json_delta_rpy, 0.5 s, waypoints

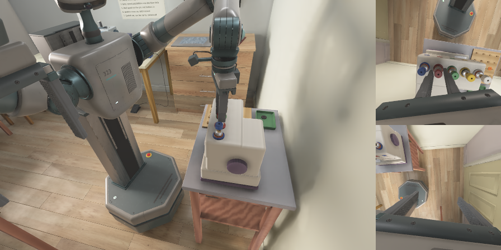R 405 -447 472, 0 0 -100, 0 -100 0, 128. L 571 -24 298, 0 0 -100, -49 87 0, 32. Base. Camera 710 -507 693, -37 66 -66, 90 43 -7

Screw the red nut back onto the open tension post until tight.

{"right": {"position": {"x": -0.1, "y": -0.1, "z": 0.0}}, "left": {"position": {"x": 0.8, "y": -0.3, "z": 0.7}, "rotation": {"roll": 0.2, "pitch": 0.1, "yaw": 22.4}, "grip": 0.15}, "base": {"forward": 0.0, "left": -0.1, "turn_left": 0.0}}
